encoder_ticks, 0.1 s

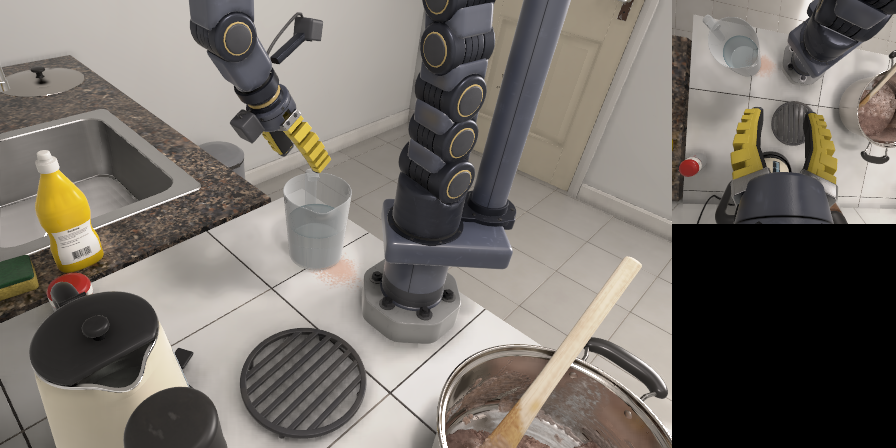R joints 56 1 9 28 -20 32 -7, 65 -184 326, -34 37 -86, 67 74 5, 45. Camera 582 -138 608, -80 1 -60, -3 100 5
2686,2059,2152,2370,1815,2409,1971,45

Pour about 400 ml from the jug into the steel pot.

2801,2077,2167,2370,1753,2411,1939,39
